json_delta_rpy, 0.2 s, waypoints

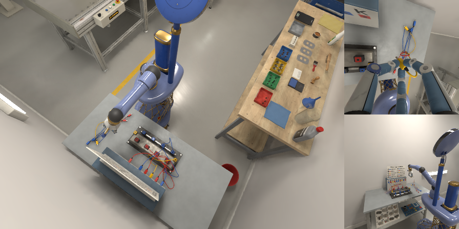R 574 92 299, 16 -32 -93, -40 -88 24, 12, tips 0 -14 147, 12 6 148, -13 7 149. Base. Camera 665 532 1315, -35 -15 -92, -54 84 7

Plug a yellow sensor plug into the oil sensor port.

{"arm": {"position": {"x": -31.0, "y": 45.3, "z": -14.6}, "rotation": {"roll": -6.4, "pitch": 6.3, "yaw": 1.6}, "grip": 0.00, "index": {"index_x": -13.0, "index_y": -1.9, "index_z": -5.4}, "middle": {"middle_x": 12.0, "middle_y": -1.0, "middle_z": -4.8}}, "base": {"forward": 0.1, "left": -0.1, "turn_left": 0.0}}
